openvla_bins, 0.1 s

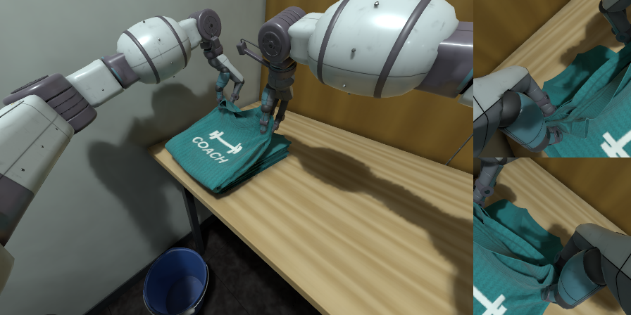R 96 -98 598, -23 88 42, 56 -23 79, 3, tips 21 37 155, 30 59 154, 6 61 155. L -40 -197 722, -22 88 42, -84 5 -54, 6, tips 21 -39 154, 31 -64 155, 5 -66 154. Base. Head 31 38. Camera 442, 0 -79 -61

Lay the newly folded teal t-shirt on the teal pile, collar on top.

131 130 132 126 126 131 0 128 128 128 128 128 128 128 128 128 131 129 132 125 127 131 0 128 128 128 128 128 128 128 128 128 128 128 128 128 128
